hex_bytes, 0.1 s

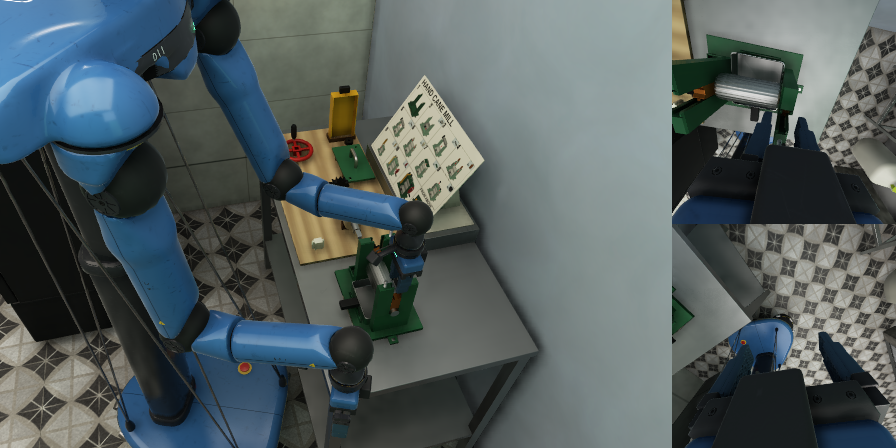R 73 1032 463, 0 100 0, -12 0 -99, 94. L 213 1044 785, -1 100 1, 27 1 -96, 34. Base. Camera 1253, 4 73 68, 100 -6 0

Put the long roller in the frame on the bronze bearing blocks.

8008008008008008000007FC7F073C7FD80E80EA27800800800
